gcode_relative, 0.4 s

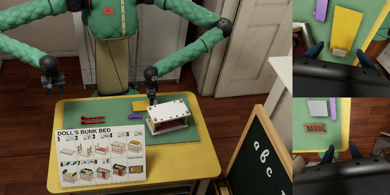R 633 -416 230, 0 0 -100, 7 -100 0, 47. L 635 109 68, 0 0 -100, -100 10 0, 106. Base. Camera 1832 -282 1360, -67 21 -71, 26 97 4

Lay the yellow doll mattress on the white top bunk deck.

T2 G91 G1 X-1.2 Y-1.1 Z-35.1 A-0.2 B-0.4 C0.0 S105.6
